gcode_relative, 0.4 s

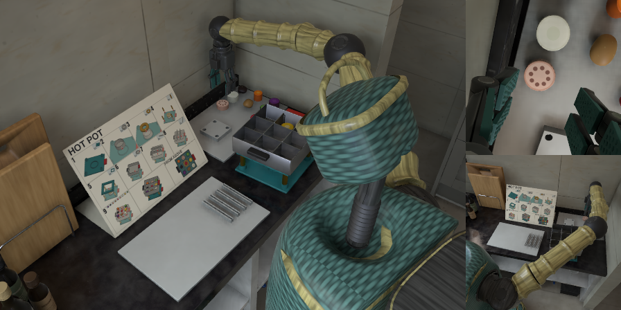R 964 -409 115, -1 1 -100, -98 -21 1, 61. Base. Camera -230 523 1121, 58 -47 -67, -64 -77 -1

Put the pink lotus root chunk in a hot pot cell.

G91 G1 X5.8 Y0.6 Z-35.1 A0.2 B0.0 C-0.3 S61.4
